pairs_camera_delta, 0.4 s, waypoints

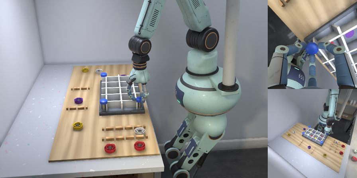R 26 40 1256, 0 89 45, -51 -39 77, 35, tips 0 -27 146, 21 12 146, -22 13 146. Base. Camera 685, 0 -89 -45

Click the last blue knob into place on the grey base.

position x=+0 y=-2 z=-1 grip=+6 thumb thumb_x=+0 thumb_y=-2 thumb_z=+0 index index_x=+4 index_y=+2 index_z=+0 middle middle_x=-3 middle_y=+2 middle_z=+0 | base forward=+0 left=+0 turn_left=+0.0
